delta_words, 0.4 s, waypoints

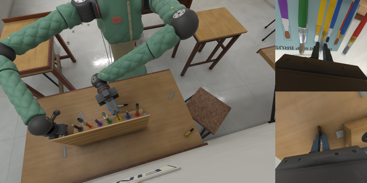R -437 795 129, 0 100 0, 99 0 14, 8. L -115 625 206, 50 0 -87, 87 0 50, 13. Base. Camera 807, 0 89 45, 100 0 0

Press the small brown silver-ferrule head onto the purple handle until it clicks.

R down 1 close 8 L left 1 away 1 tipaway 0 open 16 B500500500
